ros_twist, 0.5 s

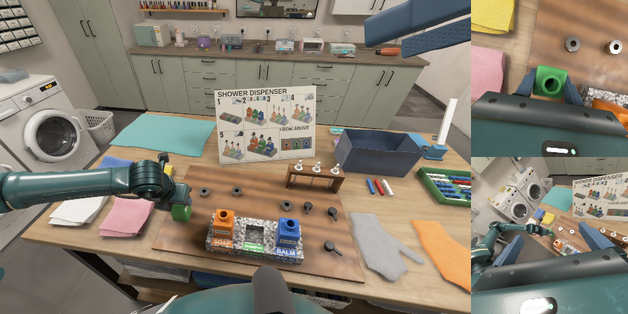R 346 -114 541, 51 71 -49, 71 -67 -23, 110. L 439 232 87, 40 -1 -92, 0 -100 1, 50. Base. Camera 112 12 579, 74 11 -66, 14 -99 0

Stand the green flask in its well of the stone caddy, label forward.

right_twist: {linear: {x: 0.000, y: 0.000, z: 0.000}, angular: {x: 0.00, y: 0.00, z: 0.00}}
right_gripper: {position: 0.110}
left_twist: {linear: {x: -0.006, y: -0.034, z: 0.123}, angular: {x: 0.00, y: 0.00, z: -0.43}}
left_gripper: {position: 0.040}
cmd_vel: {linear: {x: 0.000, y: 0.000}, angular: {z: 0.000}}
